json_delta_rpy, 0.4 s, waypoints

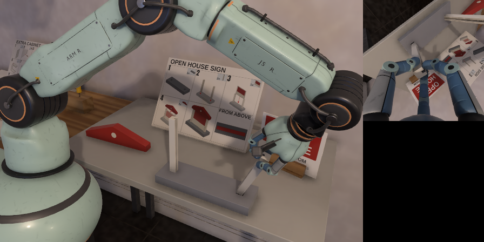R 190 -493 209, 32 50 -80, 73 40 55, 11, tips 0 -16 147, 6 4 142, -14 10 147. Base. Camera -390 -615 595, 77 44 -46, 50 -87 0

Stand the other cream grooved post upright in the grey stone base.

{"arm": {"position": {"x": 26.4, "y": 27.0, "z": 10.5}, "rotation": {"roll": -9.8, "pitch": 10.0, "yaw": -0.9}, "grip": 0.00, "thumb": {"thumb_x": 0.0, "thumb_y": 16.0, "thumb_z": -8.0}, "index": {"index_x": -1.3, "index_y": -1.0, "index_z": -0.9}, "middle": {"middle_x": 14.4, "middle_y": -18.5, "middle_z": -11.4}}, "base": {"forward": -0.1, "left": 0.2, "turn_left": 0.0}}
